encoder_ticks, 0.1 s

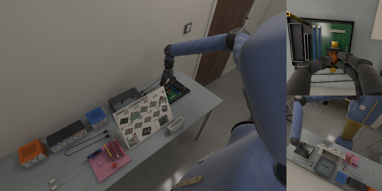R joints 85 57 -113 77 -63 3 26, 775 -594 85, 0 0 -100, 7 100 0, 13, tips 0 -18 174, 15 18 176, -15 18 176. Torso joints 854. Base. Camera 135 196 1065, 52 -42 -74, -65 -76 -3
3014,2692,766,2927,1328,2079,2343,13,0,-18,174,15,18,176,-15,18,176,854,0,0,2048

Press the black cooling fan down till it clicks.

3007,2692,766,2924,1335,2079,2341,40,0,-34,180,15,30,181,-15,30,181,853,0,0,2048
